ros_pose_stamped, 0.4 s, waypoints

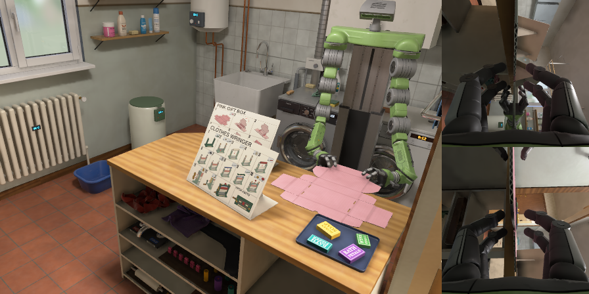R 596 21 853, 76 65 0, 0 0 100, 31, tips 18 -24 146, 18 23 146, -18 23 146, -18 -23 146. L 606 200 853, 71 -70 1, 0 0 100, 32, tips 18 25 146, 18 -24 146, -18 -24 146, -18 23 146. Base. Camera 2316 366 1739, -77 -47 -43, -53 85 4
right_pose: {position: {x: 0.5959, y: 0.0211, z: 0.8531}, orientation: {x: 0.295, y: 0.642, z: 0.642, w: 0.297}}
right_gripper: {position: 0.0312}
right_thumb: {thumb_x: 0.0184, thumb_y: -0.0244, thumb_z: 0.1460}
right_index: {index_x: 0.0184, index_y: 0.0228, index_z: 0.1463}
right_middle: {middle_x: -0.0184, middle_y: 0.0234, middle_z: 0.1461}
right_ring: {ring_x: -0.0184, ring_y: -0.0235, ring_z: 0.1461}
left_pose: {position: {x: 0.6064, y: 0.1996, z: 0.8530}, orientation: {x: 0.651, y: 0.271, z: 0.273, w: 0.655}}
left_gripper: {position: 0.0322}
left_thumb: {thumb_x: 0.0184, thumb_y: 0.0247, thumb_z: 0.1464}
left_index: {index_x: 0.0184, index_y: -0.0236, index_z: 0.1461}
left_middle: {middle_x: -0.0184, middle_y: -0.0236, middle_z: 0.1461}
left_ring: {ring_x: -0.0184, ring_y: 0.0231, ring_z: 0.1462}
base: {forward: 0.0000, left: 0.0000, turn_left: 0.000}

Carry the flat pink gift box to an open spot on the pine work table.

right_pose: {position: {x: 0.6100, y: 0.0328, z: 0.8530}, orientation: {x: 0.298, y: 0.641, z: 0.641, w: 0.299}}
right_gripper: {position: 0.0266}
right_thumb: {thumb_x: 0.0184, thumb_y: -0.0223, thumb_z: 0.1467}
right_index: {index_x: 0.0184, index_y: 0.0215, index_z: 0.1467}
right_middle: {middle_x: -0.0184, middle_y: 0.0222, middle_z: 0.1466}
right_ring: {ring_x: -0.0184, ring_y: -0.0223, ring_z: 0.1466}
left_pose: {position: {x: 0.6253, y: 0.1954, z: 0.8529}, orientation: {x: 0.652, y: 0.273, z: 0.273, w: 0.653}}
left_gripper: {position: 0.0270}
left_thumb: {thumb_x: 0.0184, thumb_y: 0.0221, thumb_z: 0.1466}
left_index: {index_x: 0.0184, index_y: -0.0219, index_z: 0.1467}
left_middle: {middle_x: -0.0184, middle_y: -0.0219, middle_z: 0.1467}
left_ring: {ring_x: -0.0184, ring_y: 0.0223, ring_z: 0.1467}
base: {forward: 0.0001, left: -0.0001, turn_left: 0.000}
